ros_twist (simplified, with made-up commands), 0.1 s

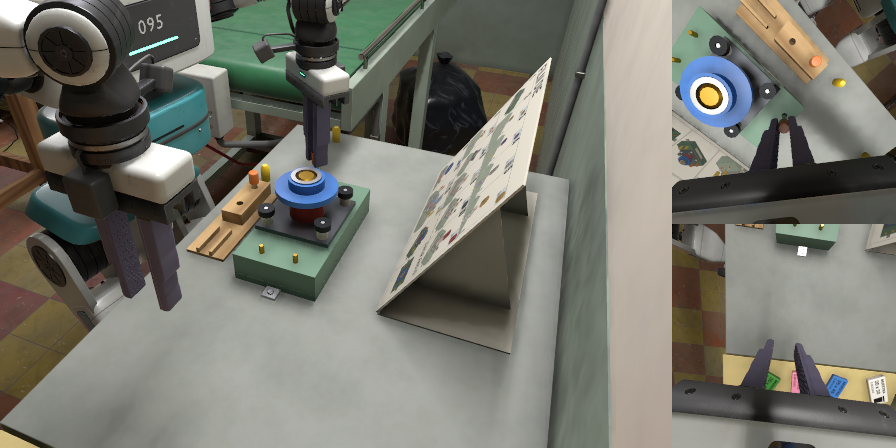R 469 -321 188, 0 0 -100, 99 17 0, 35. L 380 114 107, 0 0 -100, -89 45 0, 16. Base. Camera 836 -555 577, -42 68 -61, 84 54 2

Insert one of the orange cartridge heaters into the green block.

right_twist: {linear: {x: 0.000, y: 0.000, z: 0.000}, angular: {x: 0.00, y: 0.00, z: 0.00}}
right_gripper: {position: 0.035}
left_twist: {linear: {x: -0.004, y: 0.002, z: -0.015}, angular: {x: 0.00, y: 0.00, z: 0.00}}
left_gripper: {position: 0.000}
cmd_vel: {linear: {x: 0.000, y: 0.000}, angular: {z: 0.00}}
